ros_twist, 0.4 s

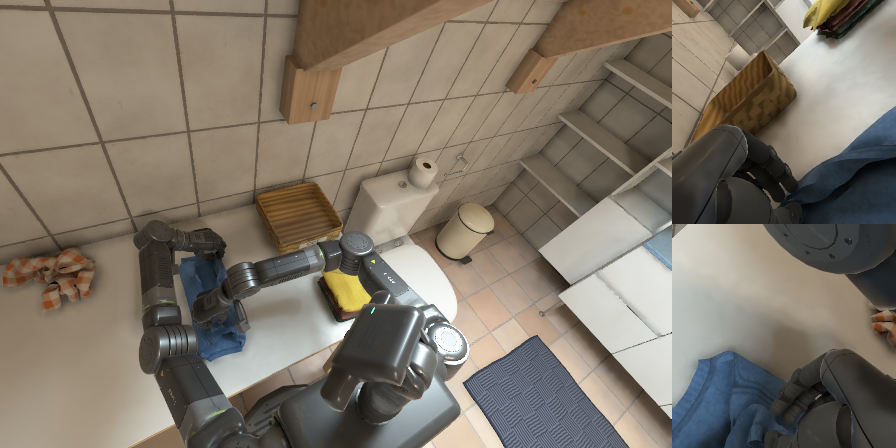R 404 162 46, 2 -15 -99, 22 96 -14, 12, tips 15 33 124, 21 61 125, 4 60 125, -12 61 122, -28 63 109. L 617 96 30, 3 -24 -97, 5 97 -24, 8, tips 15 -36 124, 21 -59 125, 4 -59 125, -12 -59 121, -27 -61 109. Base. Camera 30 235 994, 45 -47 -76, -48 -84 23

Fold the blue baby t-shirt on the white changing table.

right_twist: {linear: {x: 0.000, y: 0.009, z: 0.002}, angular: {x: 0.29, y: 0.00, z: 0.04}}
right_gripper: {position: 0.023}
right_thumb: {thumb_x: 0.000, thumb_y: -0.010, thumb_z: -0.001}
right_index: {index_x: 0.000, index_y: 0.010, index_z: 0.000}
right_middle: {middle_x: 0.000, middle_y: 0.011, middle_z: 0.000}
right_ring: {ring_x: 0.000, ring_y: 0.012, ring_z: 0.000}
right_little: {little_x: 0.000, little_y: 0.010, little_z: 0.000}
left_twist: {linear: {x: 0.000, y: 0.006, z: 0.004}, angular: {x: 0.28, y: -0.02, z: 0.01}}
left_gripper: {position: 0.021}
left_thumb: {thumb_x: 0.000, thumb_y: 0.010, thumb_z: 0.000}
left_index: {index_x: 0.000, index_y: -0.009, index_z: 0.001}
left_middle: {middle_x: 0.000, middle_y: -0.009, middle_z: 0.000}
left_ring: {ring_x: 0.000, ring_y: -0.008, ring_z: 0.000}
left_little: {little_x: 0.000, little_y: -0.009, little_z: 0.000}
cmd_vel: {linear: {x: 0.000, y: 0.000}, angular: {z: 0.000}}
